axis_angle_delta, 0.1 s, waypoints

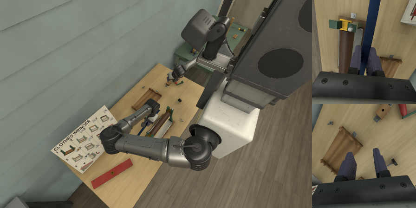R 415 -381 229, 39 -16 -91, -69 -71 -18, 38. L 359 73 245, 3 26 -97, 100 -9 0, 15. Base. Camera 120 449 1203, 24 -48 -85, -86 -51 4

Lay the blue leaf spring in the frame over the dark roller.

right position: 0.1 -0.2 0.0; rotation: -0.13 -0.37 -0.92 0.4
left position: -2.9 -4.2 1.9; rotation: -0.11 0.17 0.98 1.3; gripper: 0.1
base: 0.0 0.0 0.0
